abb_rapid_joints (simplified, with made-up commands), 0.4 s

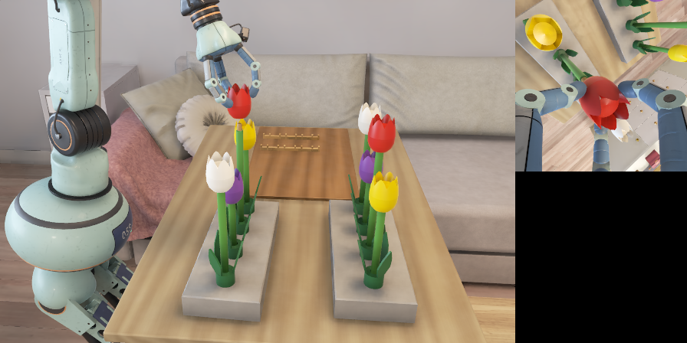R joints 27 -10 95 2 59 36, 411 -205 362, 38 -23 -90, 38 -84 38, 42, tips 0 -27 145, 25 16 145, -27 16 146. Torso joints 240. Base. Camera 533 -1145 665, -8 89 -45, 100 8 -1
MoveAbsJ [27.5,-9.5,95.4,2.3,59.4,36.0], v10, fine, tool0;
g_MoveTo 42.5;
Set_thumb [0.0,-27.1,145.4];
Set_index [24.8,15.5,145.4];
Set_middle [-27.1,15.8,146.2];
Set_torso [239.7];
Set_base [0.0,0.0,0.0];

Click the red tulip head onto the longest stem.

MoveAbsJ [27.2,-9.6,98.6,2.1,56.3,36.2], v50, fine, tool0;
g_MoveTo 27.9;
Set_thumb [0.0,2.9,129.4];
Set_index [-14.9,-3.9,119.4];
Set_middle [14.0,-7.2,116.2];
Set_base [-0.1,0.1,0.0];
